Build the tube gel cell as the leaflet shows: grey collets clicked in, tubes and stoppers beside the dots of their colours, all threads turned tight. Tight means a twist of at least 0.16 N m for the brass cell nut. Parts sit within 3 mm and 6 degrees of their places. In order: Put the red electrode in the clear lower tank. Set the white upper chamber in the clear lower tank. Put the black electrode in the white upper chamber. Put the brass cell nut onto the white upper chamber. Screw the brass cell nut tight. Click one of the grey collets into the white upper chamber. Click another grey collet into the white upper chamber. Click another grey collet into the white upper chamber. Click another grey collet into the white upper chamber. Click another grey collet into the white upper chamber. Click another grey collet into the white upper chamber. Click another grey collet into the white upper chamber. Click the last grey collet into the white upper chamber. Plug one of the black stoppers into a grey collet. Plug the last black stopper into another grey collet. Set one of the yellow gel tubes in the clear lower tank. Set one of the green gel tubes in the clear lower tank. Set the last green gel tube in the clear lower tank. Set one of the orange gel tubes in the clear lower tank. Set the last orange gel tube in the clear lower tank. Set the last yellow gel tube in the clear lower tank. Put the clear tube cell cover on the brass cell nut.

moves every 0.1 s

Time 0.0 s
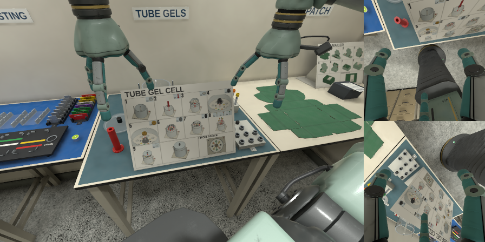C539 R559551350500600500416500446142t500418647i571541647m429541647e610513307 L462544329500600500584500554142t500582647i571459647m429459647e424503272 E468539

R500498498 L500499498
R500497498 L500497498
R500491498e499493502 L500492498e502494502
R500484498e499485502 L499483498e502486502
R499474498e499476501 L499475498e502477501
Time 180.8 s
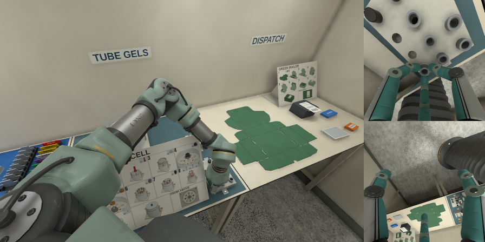C540 R635551227500600500416500554142t500418647i571541647m429541647e618513162 L535663332500600500598500521019t500518647i515491647m485491647e482561349 E533540

Lt500497498i495503497m505502497
Lt500493496i491506494m509505495
Lt500491496i488507493m511506494
L499498500
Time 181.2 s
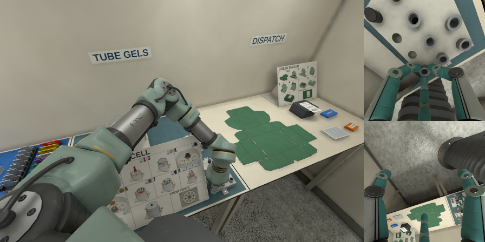C540 R635551227500600500416500554142t500418647i571541647m429541647e618513162 L535663332500600500598500521017t500517646i514492646m486492646e482561349 E533540

L499493499
L500487500
L505482502
L511480504
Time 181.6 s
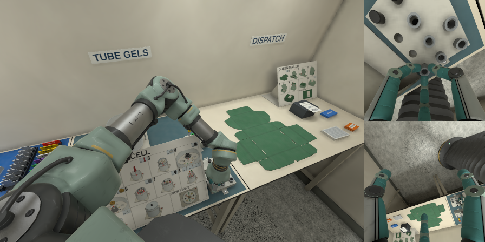C540 R635551227500600500416500554142t500418647i571541647m429541647e618513162 L535661332500600501598500521016t500517646i514492646m486492646e482559349 E533540

L511473504
L506464502
L501451500
L498441500
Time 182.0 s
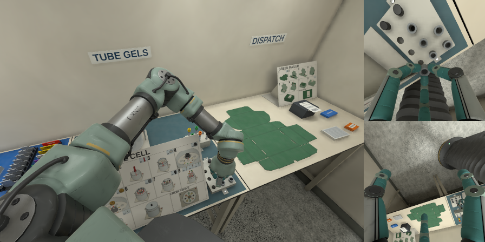C540 R635551227500600500416500554142t500418647i571541647m429541647e618513162 L539649333500600501598500521016t500517646i514492646m486492646e482551349 E533540

L498434499
L498432500
L499432500
L498432500
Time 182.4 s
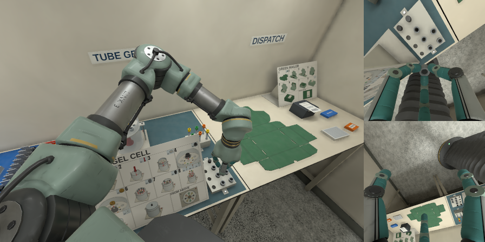C540 R635551227500600500416500554142t500418647i571541647m429541647e618513162 L539627333500600501598500521016t500517646i514492646m486492646e478536348 E533540

L496432503t500492496i490507495
L493433508
L487438518500501499500
L481446528500501498500
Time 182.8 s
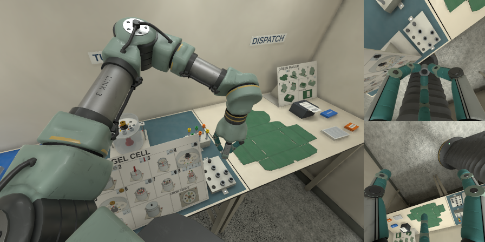C540 R635551227500600500416500554142t500418647i571541647m429541647e618513162 L537604336501600501598499521016t500516646i514492646m486492646e471522346 E533540

L473463541500502497500e463483498
L467480549500503497500
L463497554501504496500
L461508554501504496500
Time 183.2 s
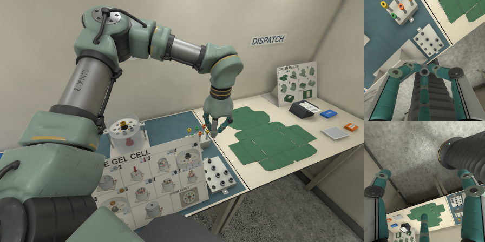C540 R635551227500600500416500554142t500418647i571541647m429541647e618514162 L528595351505600501598495517016t500516646i514492647m486492646e457519346 E533540

L459513552502504496500
L456514550502503496500
L453514546502504496500
L449514544502504496500
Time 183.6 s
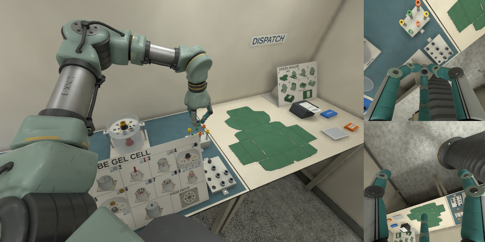C540 R636552227500600500416500554142t500418647i571541647m429541647e618514162 L514600368510600502599490513016t500516646i514492647m486492646e442525346 E533540

L447514541502504496500m509507495
L445514538502504496500
L443515535502503496500
L442515532502504496500e461526493
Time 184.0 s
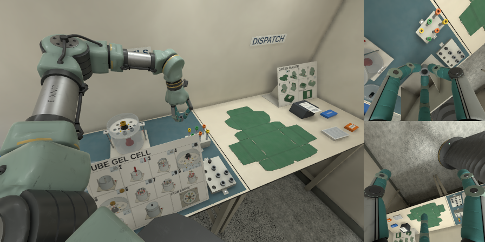C540 R636552227500600500416500554142t500418647i571541647m429541647e619514162 L496605382515599503599485508016t500517646i514492646m486493646e427532345 E533540

L440515529502504496500e462525491
L439514527502504496500e464523489
L438514524502503497500e467518487
L438513522502503496500e470517487
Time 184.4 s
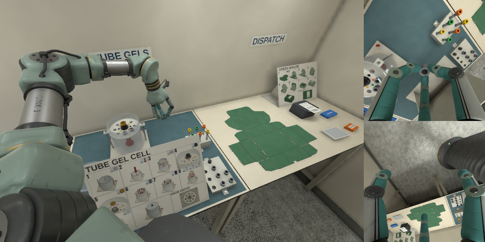C540 R636552227500600500416500554142t500418647i571541647m429541647e619514162 L476611392520598504598480503016t500517646i514492646m486493646e414540341 E533540

L437514519502504496500
L436514517502504496500
L436514515502504497500
L437513513502503497500
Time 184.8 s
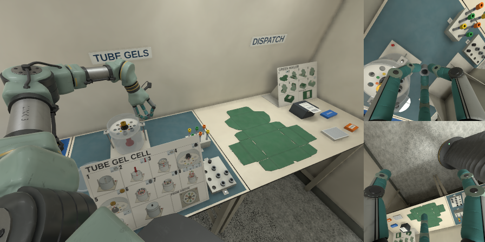C540 R636552227500600500416500554142t500418647i571541647m429541647e619514162 L454616398525597506597475499016t500517646i514492646m486493646e404546335 E533540

L443511510502503497500i490508494m510505495
L451509508
L464506505501502498500
L476503502
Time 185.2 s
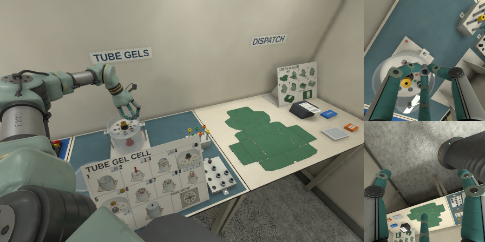C540 R636552227500600500416500554142t500418647i571541647m429541647e619514162 L437620402528596506596472495016t500517646i514492646m486492646e399550332 E533540

L488501500
hold
L499499499
hold
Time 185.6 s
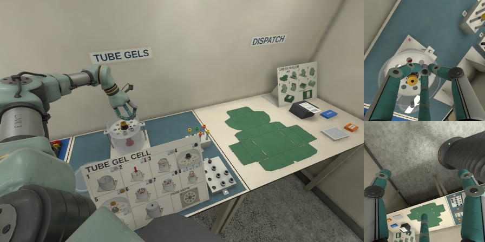C540 R636552227500600500416500554142t500418647i571541647m429541647e619514162 L433621402528596506596472495016t500517646i514492646m486492646e399551332 E533540

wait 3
L501498498
L502498497
hold
hold
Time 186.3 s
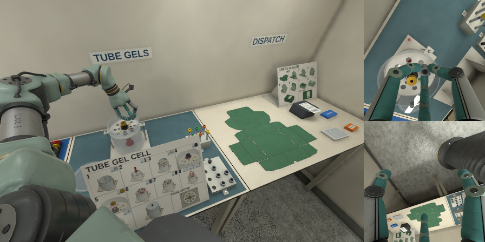C540 R636552227500600500416500554142t500418647i571541647m429541647e619514162 L434621402528596506596472495016t500517646i514492646m486492646e399550331 E533540

hold
L500503499
L500510499
L500518499501501500500
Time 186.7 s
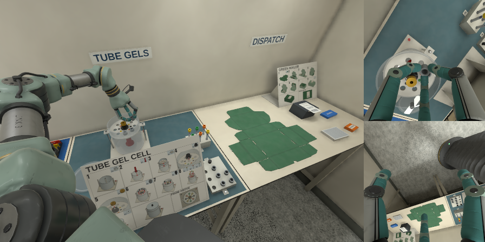C540 R636552227500600500416500554142t500418647i571541647m429541647e619514162 L434623402528596506596472495016t500517646i514492646m486492646e399551332 E533540

L500523499m509506495
L500522499
L500517499
L500511499
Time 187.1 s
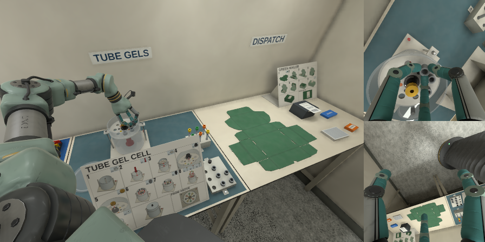C540 R636552227500600500416500554142t500418647i571541647m429541647e619514162 L434630402528596507596472494016t500517646i514492646m486493646e400553333 E533540

L499507498
L498505498
L497502498
L498501498
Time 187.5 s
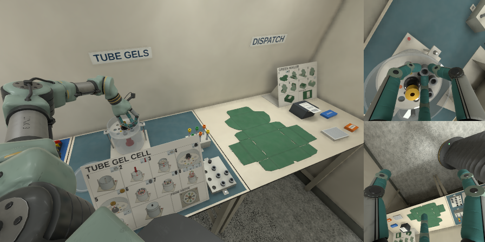C540 R636552227500600500416500554142t500418647i571541647m429541647e619514162 L433633402528596507596472494016t500517646i514492646m486493646e400554333 E533540

L499501498
L500501499
hold
hold
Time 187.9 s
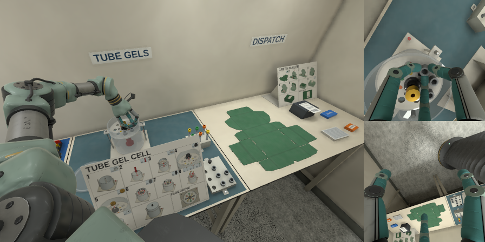C540 R636552227500600500416500554142t500418647i571541647m429541647e619514162 L433633402528596507596472494016t500517646i514492646m486493646e400555333 E533540

hold
Lt500493497i492505496m506504497
Lt500498499i497502499m502501499
Lt500501500i501500500m499500500
Lt500502500i502499500m498499500
